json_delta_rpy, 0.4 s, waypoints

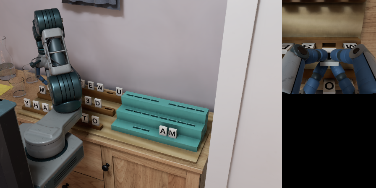R 491 322 124, 0 0 -100, 70 71 0, 15, tips 0 -17 157, 17 0 157, 0 17 157, -17 0 157. Base. Camera -654 -722 917, 78 36 -51, 42 -91 -1

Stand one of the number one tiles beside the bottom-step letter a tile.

{"arm": {"position": {"x": 0.4, "y": 0.6, "z": 25.7}, "rotation": {"roll": -0.2, "pitch": -0.4, "yaw": 0.0}, "grip": 0.00, "thumb": {"thumb_x": 0.0, "thumb_y": 6.5, "thumb_z": -2.9}, "index": {"index_x": -10.2, "index_y": 0.0, "index_z": -4.8}, "middle": {"middle_x": 0.0, "middle_y": -10.1, "middle_z": -4.8}, "ring": {"ring_x": 11.7, "ring_y": 0.0, "ring_z": -5.9}}, "base": {"forward": 0.3, "left": 0.0, "turn_left": 0.0}}
